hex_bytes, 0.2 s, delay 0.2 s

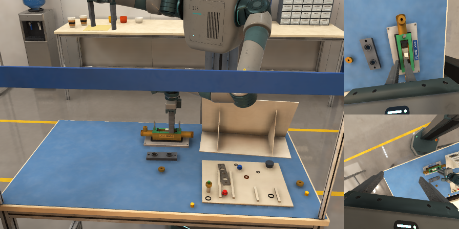R -340 370 1705, 0 100 0, 83 0 -55, 128. L -5 810 1445, -1 100 2, 7 -2 100, 18. Base. Camera 889, 0 45 89, 100 0 0

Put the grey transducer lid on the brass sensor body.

80080080080080080000088C61088C8167EE7E28CD800800800
